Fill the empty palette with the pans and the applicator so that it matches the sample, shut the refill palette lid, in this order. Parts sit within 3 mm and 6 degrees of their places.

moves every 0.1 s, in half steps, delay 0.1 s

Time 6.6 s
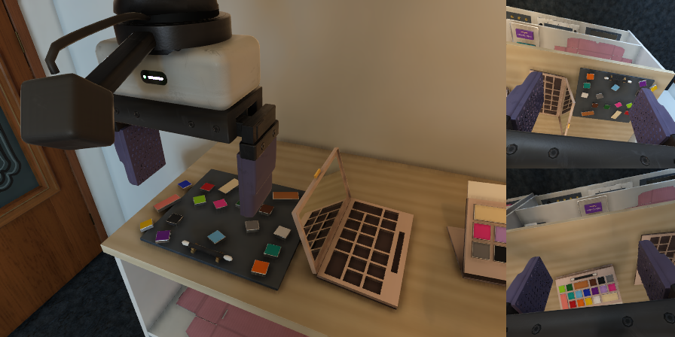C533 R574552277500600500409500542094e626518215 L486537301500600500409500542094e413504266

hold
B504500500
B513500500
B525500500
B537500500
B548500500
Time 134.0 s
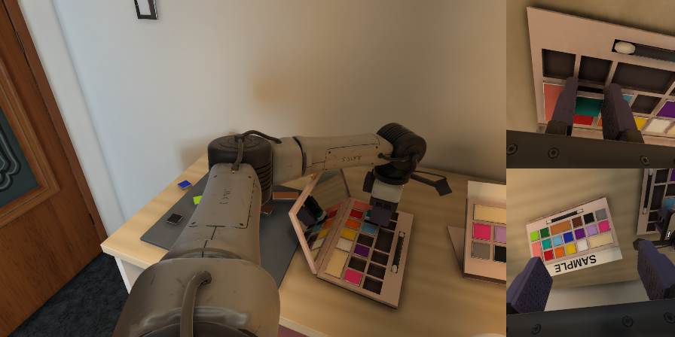C533 R603552339500600500409500542094e655517277 L567621382500600500452500412029e491567353

L500508500
hold
L500500500
hold
L500500500500500500510
L500500500500500500508
hold
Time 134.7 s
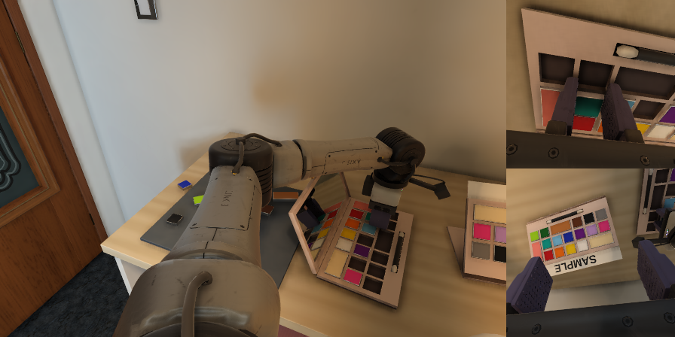C533 R603552339500600500409500542094e655517277 L567623382500600500452500412029e491568353

hold
hold
hold
hold
hold
L500488500
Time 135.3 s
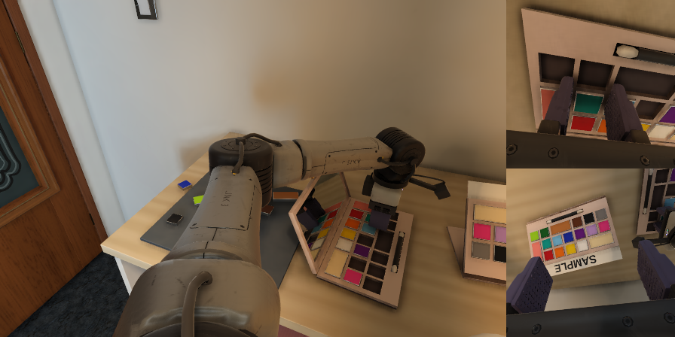C533 R603552339500600500409500542094e655517277 L567622382500600500452500412037e491568353

L500476500500500500504
L496462502502502500500
L492452503
L485432506500504500500
L475418511
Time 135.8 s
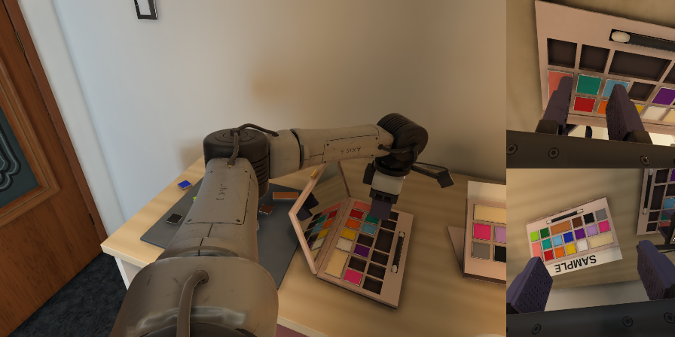C533 R603552339500600500409500542094e655517277 L565611383500600500450500413041e489562354

L462408516500504500500
L450408518500506500500
L434414524500506500500
L425424527498506500500
L415436532498506500500
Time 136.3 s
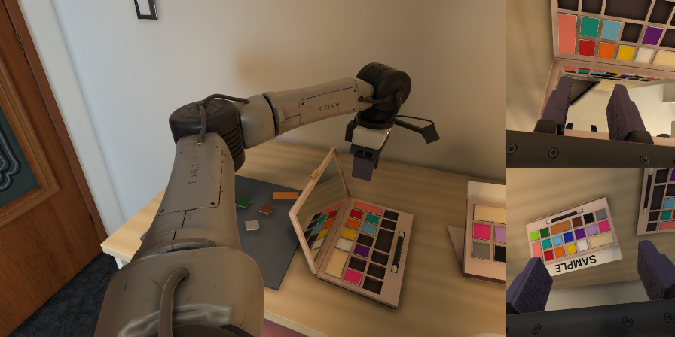C533 R603552339500600500409500542094e655517277 L550588388500600500446500416041e477551354

L409448534500506500500
L401462535500506502500
L398468538500506502500
L398476538500506500500
L398484538500506500500
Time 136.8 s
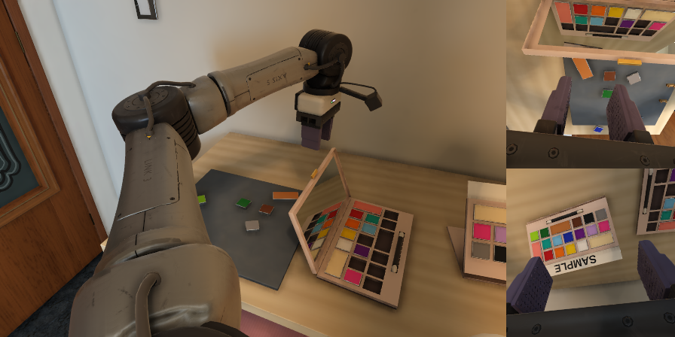C533 R603552339500600500409500542094e655517277 L521577399500600500441500419041e460547350

L396492538500506500500
L394496540500506500500
L394500540500506502500
L396504538500504502500
L398512538500504500500
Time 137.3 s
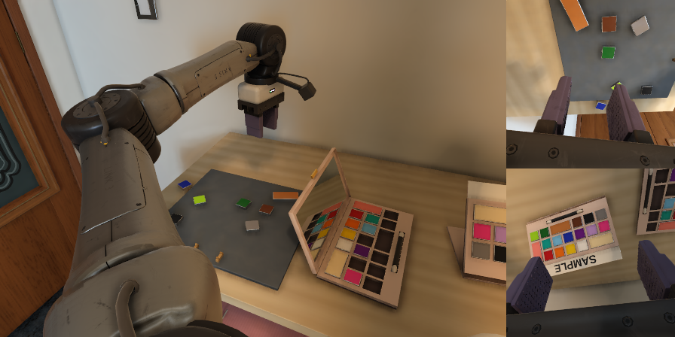C533 R603552339500600500409500542094e655517277 L496576408500600500437500422041e447547345

L396518538500506500500e470500483
L398526538500506500500e476502487
L400532538502506502500e481504488
L405544535502506502500
L409554534500506500500
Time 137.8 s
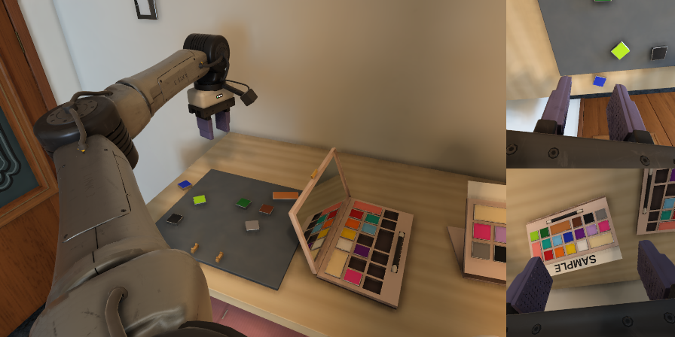C533 R603552339500600500409500542094e655517277 L469584418500600500433500426041e441548342

L417568532500506500500
L427580528500506500500
L440590523500506502500
L452596518502506502500
L467592514
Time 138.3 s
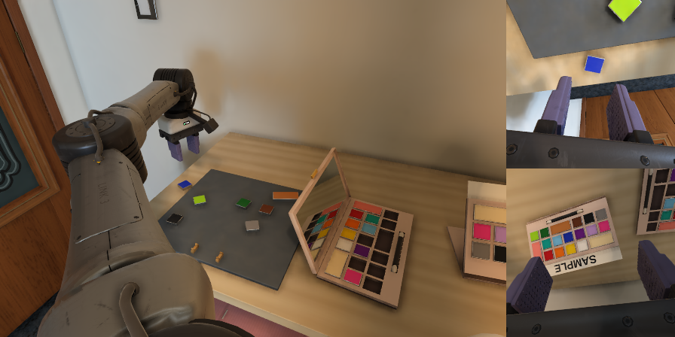C533 R603552339500600500409500542094e655517277 L449608426500600500428500430041e445556344

L479578508500504500500
L491558505500504500500
L496538502
L498520502
L498508502500502500500
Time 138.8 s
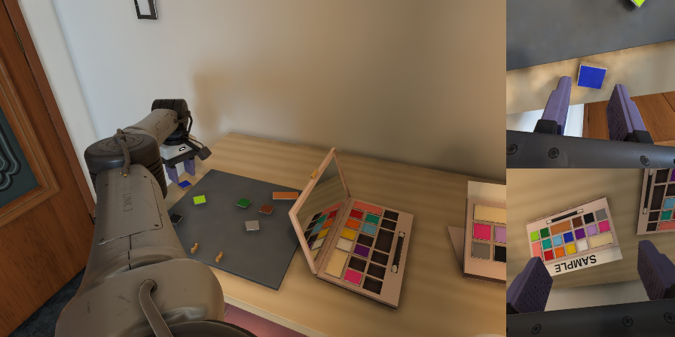C533 R603552339500600500409500542094e655517277 L446620426500600500427500431041e451562346

hold
L502498500500500500500
hold
hold
L500512500
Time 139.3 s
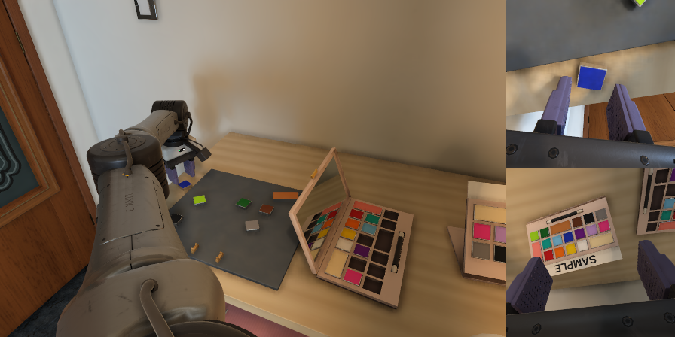C533 R603552339500600500409500542094e655517277 L446620427500600500427500432041e451562346

L502524500
L502526500
L502518500500500500460
L500510500
L498506500
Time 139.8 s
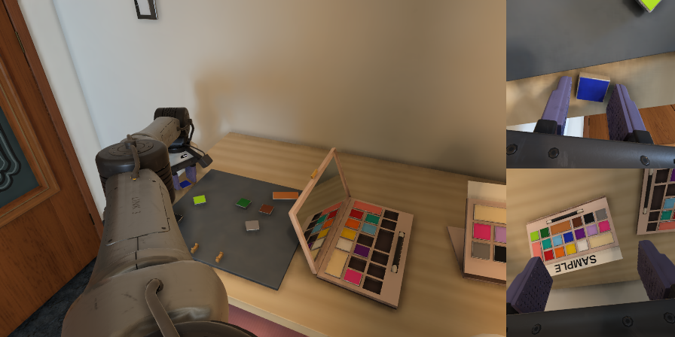C533 R603552339500600500409500542094e655517277 L447625427500600500427500432041e453565346

hold
hold
hold
hold
hold
L500484500
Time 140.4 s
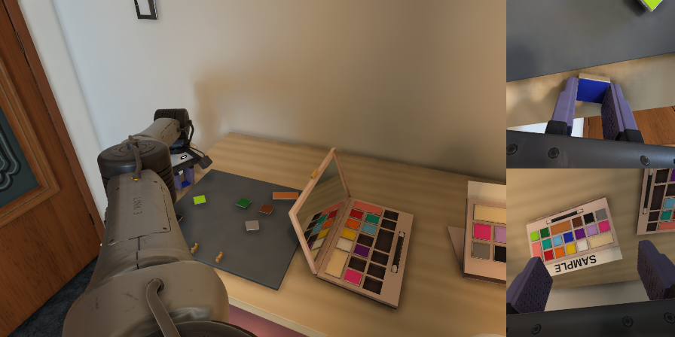C533 R603552339500600500409500542094e655517277 L447625427500600500427500432029e453565346

L502468498
L506464485
L514470468500498500500
L522476447500496500500
L532478430
